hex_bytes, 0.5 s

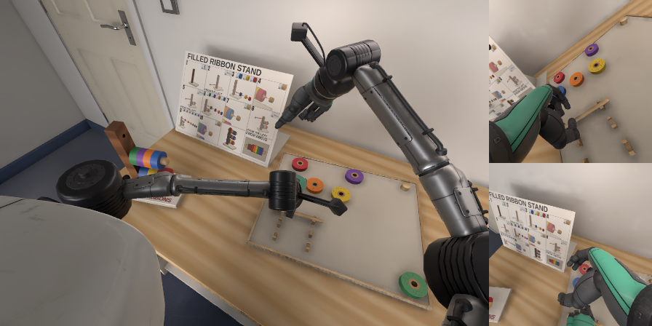R 83 351 477, -59 81 0, 41 30 86, 57, tips 15 11 125, 24 83 125, 6 83 125, -10 40 66, -21 39 59. L 107 545 355, 0 100 1, -38 1 -93, 10, tips 17 -30 106, 17 -65 108, 6 -43 74, -10 -40 66, -22 -39 60. Base. Camera 601, -3 72 69, 100 4 0

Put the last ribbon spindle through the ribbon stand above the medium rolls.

8008008008008008006858008008008008008008008008008008008008008008008057FA9D3800800800E4B800800800800800800800800800800800800800800800800800800
